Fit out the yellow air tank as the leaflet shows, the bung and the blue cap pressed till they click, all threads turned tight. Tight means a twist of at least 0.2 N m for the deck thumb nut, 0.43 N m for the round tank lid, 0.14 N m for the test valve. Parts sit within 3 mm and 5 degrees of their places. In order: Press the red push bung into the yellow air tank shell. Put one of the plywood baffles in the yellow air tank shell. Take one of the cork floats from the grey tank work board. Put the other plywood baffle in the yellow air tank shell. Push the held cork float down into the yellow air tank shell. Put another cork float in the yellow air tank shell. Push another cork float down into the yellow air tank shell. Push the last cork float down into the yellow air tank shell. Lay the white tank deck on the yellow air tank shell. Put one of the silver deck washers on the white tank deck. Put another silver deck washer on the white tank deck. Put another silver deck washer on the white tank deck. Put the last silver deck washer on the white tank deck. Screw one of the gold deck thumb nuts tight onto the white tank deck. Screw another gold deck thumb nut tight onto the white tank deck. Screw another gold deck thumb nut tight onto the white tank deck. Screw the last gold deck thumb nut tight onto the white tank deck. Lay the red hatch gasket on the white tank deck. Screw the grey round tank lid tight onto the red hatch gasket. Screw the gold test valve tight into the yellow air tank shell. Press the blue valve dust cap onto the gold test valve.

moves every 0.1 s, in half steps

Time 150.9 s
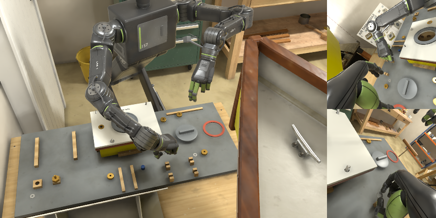C544 R503751445500600500576501565004t518533606i518560608m507544567r490541560l478541554e438705482 L536709491500600500541500591078t515500625i524407626m507407625r490460566l479461560e589672574

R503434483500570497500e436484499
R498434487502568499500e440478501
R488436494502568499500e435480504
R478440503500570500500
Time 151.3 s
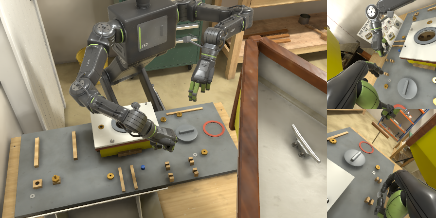C544 R502737441500600500598500519004t518533606i518560608m507544567r490541560l478541554e424701482 L536709491500600500541500591078t515500625i524407626m507407625r490460566l479461560e589672574

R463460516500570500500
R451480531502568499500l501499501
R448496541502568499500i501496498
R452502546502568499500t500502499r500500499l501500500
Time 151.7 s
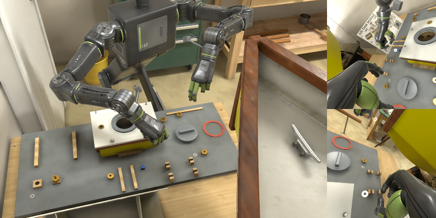C544 R493732446500600499595500468002t518533606i519557607m507544567r490541560l479540555e404698487 L536709491500600500541500591078t515500625i524407626m507407625r490460566l479461560e589672574

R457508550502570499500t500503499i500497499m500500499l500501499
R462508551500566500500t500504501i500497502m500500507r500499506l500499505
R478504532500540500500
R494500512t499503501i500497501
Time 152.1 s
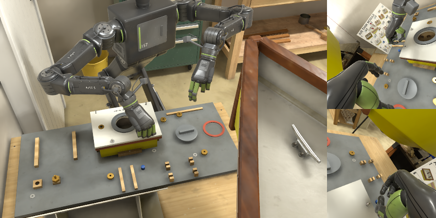C544 R485734455501600499572499431000t518537606i519554608m507543573r490540565l479539559e394697493 L536709491500600500541500591078t515500625i524407626m507407625r490460566l479461560e589672574

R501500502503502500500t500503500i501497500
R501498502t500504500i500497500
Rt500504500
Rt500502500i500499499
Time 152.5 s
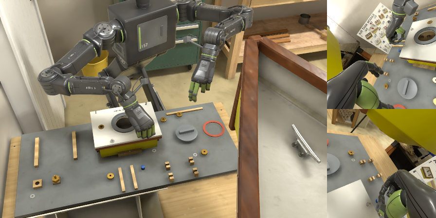C544 R485734455500600500571500430000t517540607i519552609m507544574r490540566l479539560e394697493 L536709491500600500541500591078t515500625i524407626m507407625r490460566l479461560e589672574

R500498503t503502501i500503502m499500502
Rt526513500i496531512m499502519r500497508l500500502
Rt541528492i499564507m496536548r497515541l498502521
Rt539541480i503573491m496589538r493563552l490529542
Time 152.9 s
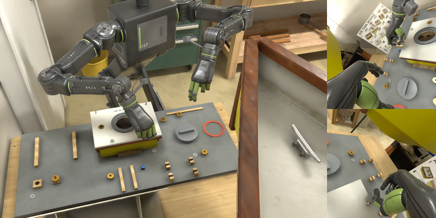C544 R484734455500600500572500430000t543552608i516586622m505549601r490538583l478538567e394697493 L536709491500600500541500591078t515500625i524407626m507407625r490460566l479461560e589672574

Rt518545471i509551482m499603502r493596524l483574529
Rt499537473i509527481m502569478r496581492l483577502
Rt494522481l489549482
Rt494508493i500499501m501502498
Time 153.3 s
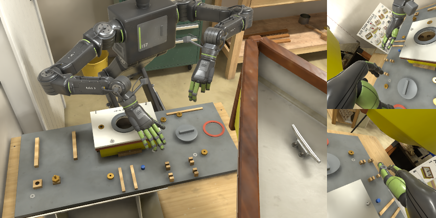C544 R484734455500600500572500430030t561601575i526640600m504651604r483637605l461618591e394697493 L536709491500600500541500591078t515500625i524407626m507407625r490460566l479461560e589672574

Rt497492506i493471522m499476516r500488508l499500500
Rt492476514i491437529m500422516r503444516l503475515
Rt482462512i494423518m502401478r506410488l512434508
Rt469455500i499440503m502429454r506424455l516425476
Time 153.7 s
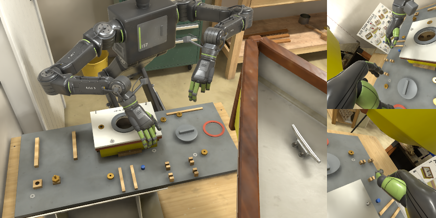C544 R484734455500600500572500430000t549579587i516581629m504570617r485576617l466587604e394697493 L536709491500600500541500591078t515500625i524407626m507407625r490460566l479461560e589672574

Rt474468496i500469496m502473461r505463453l512451458
Rt483480494l506487468
Ri500494498m501499494r500499493l503499490
Rr500500495l501500496
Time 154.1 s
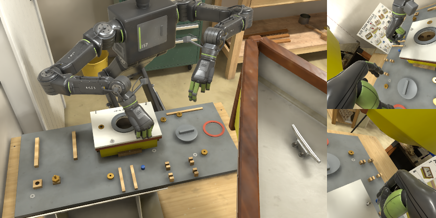C544 R484734455500600500572500430000t523546581i517549625m506543577r490539570l477539563e394697493 L536709491500600500541500591078t515500625i524407626m507407625r490460566l479461560e589672574

R507504493502494499500t498498499i500498500m500500497r500501496l501500497
R513512481504484495500
R518520470511468492500
R520524466519452489500
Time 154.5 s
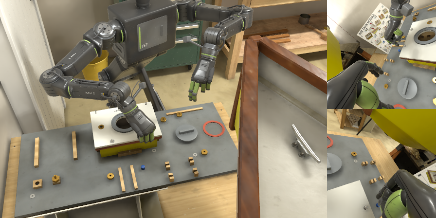C544 R487737451503600505580501440000t521544580i517547624m506543575r490540566l478539560e396698492 L536709491500600500541500591078t515500625i524407626m507407625r490460566l479461560e589672574

R522526465522442487500
R524530468522440487500
R524536486523438491500
R523540506525438495500
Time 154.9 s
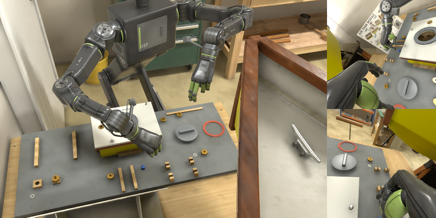C544 R492744446504597525598501480000t521544580i517546624m506543575r490540566l478539560e411704486 L536709491500600500541500591078t515500625i524407626m507407625r490460566l479461560e589672574

R516536520523442498500
R510526525519450499500
R505518525516462501500
R503514525511472502500
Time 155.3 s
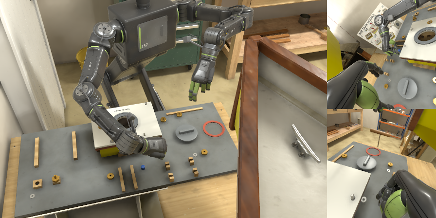C544 R494751450493591540598499518000t521544580i517546624m506543575r490540566l478539560e429708483 L536709491500600500541500591078t515500625i524407626m507407625r490460566l479461560e589672574

R503512525507484503500
R503514525
R501510519
hold
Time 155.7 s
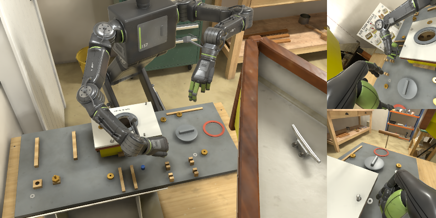C544 R494754455489590543597500525000t521544580i517546624m506543575r490540566l478539560e431710483 L536709491500600500541500591078t515500625i524407626m507407625r490460566l479461560e589672574

R501498504500500500500
R502498503
hold
hold
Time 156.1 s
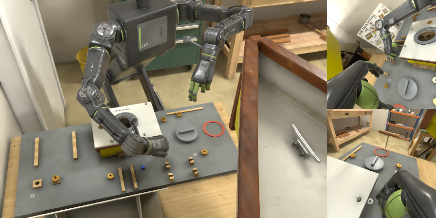C544 R495754455489590543597500525000t521544580i517546624m506543575r490540566l478539560e431710483 L536709491500600500541500591078t515500625i524407626m507407625r490460566l479461560e589672574

R497506509
R495520518
R493530522
R492532520
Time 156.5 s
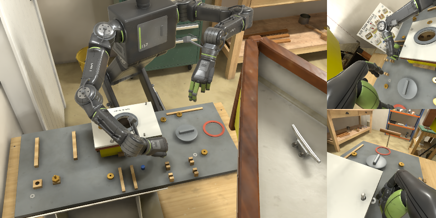C544 R494758458489590543597500525000t521544580i517546624m506543575r490540566l478539560e428712484 L536709491500600500541500591078t515500625i524407626m507407625r490460566l479461560e589672574

R496526515
R498518511e497504502
R499512508e497498500
R499508506e502500499
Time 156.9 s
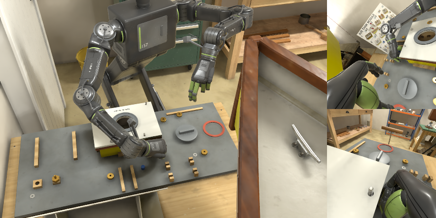C544 R493763460489590543597500525000t521544580i517546624m506543575r490540566l478539560e426714485 L536709491500600500541500591078t515500625i524407626m507407625r490460566l479461560e589672574

R501504504e504506502
Re504506502
hold
hold
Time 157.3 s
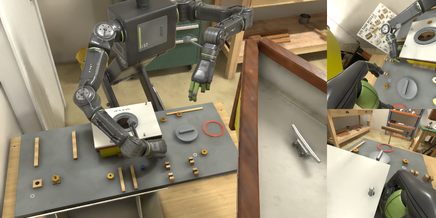C544 R493764460490590543597500525000t521544580i518545624m506543575r490540566l478539560e426714485 L536709491500600500541500591078t515500625i524407626m507407625r490460566l479461560e589672574

R496502498496498501500
R493500493490498500500i499503501
R489500488486500498500
R490500485486500498500i499504501
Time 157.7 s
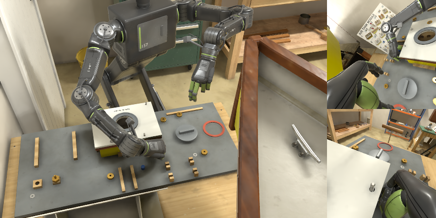C544 R492763458491593536597500525000t521544580i517547624m506543575r490540566l478539560e424714485 L536709491500600500541500591078t515500625i524407626m507407625r490460566l479461560e589672574

R490500482486500498500i499504501
R492500481485500496500
R493500483483500497500i499505501
R496500483483500497500
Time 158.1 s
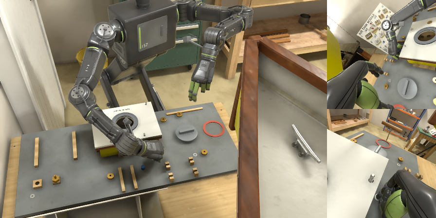C544 R491763453493596526597500526000t521544580i517547624m506543575r490540566l478539560e422713485 L536709491500600500541500591078t515500625i524407626m507407625r490460566l479461560e589672574

R497500485485500496500
R500500486485500496500i499506502
R499500488488500496500
R500498490489500498500
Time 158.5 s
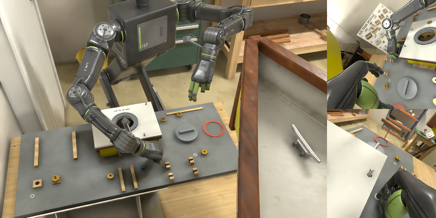C544 R490763449496599516597500526000t521544580i517550625m506543575r490540566l478539560e419712486 L536709491500600500541500591078t515500625i524407626m507407625r490460566l479461560e589672574

R501490494
R502478496494502499500i500502500
R502462496488502496500i500498499
R501450494482500495500i500497499
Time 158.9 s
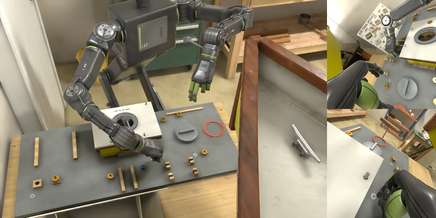C544 R491758447498600509597500525000t521544580i517551625m506543575r490540566l478539560e417711486 L536709491500600500541500591078t515500625i524407626m507407625r490460566l479461560e589672574

R502450496482500495500e480476499
R503460498485500496500i500498500
R502476499491500497500i500498500
hold
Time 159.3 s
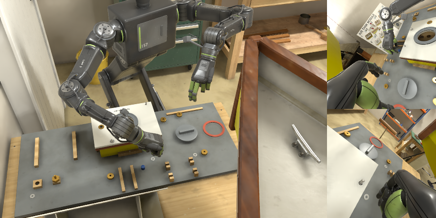C544 R491751446500600500597500525000t521544580i517548625m506543575r490540566l478539560e413707486 L536709491500600500541500591078t515500625i524407626m507407625r490460566l479461560e590672574

hold
hold
Ri500501500
Rt500500507i499509502
Rt498492529i497528505
